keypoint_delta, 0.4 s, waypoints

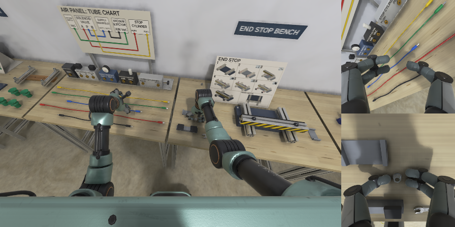R 167 723 462, 0 100 0, 99 0 -13, 28, tips 0 -23 129, 12 22 130, -12 22 130. L -252 535 463, -2 72 69, 53 60 -60, 32, tips 0 25 130, 12 -24 130, -12 -24 131. Base. Head 0 54. Camera 1572, 0 81 58, 100 0 0

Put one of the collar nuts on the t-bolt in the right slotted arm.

R501497500495500500504500499t500500501i500500500m500500500 L500500500502503497498497502t500500500i500500500m500500500 E499500
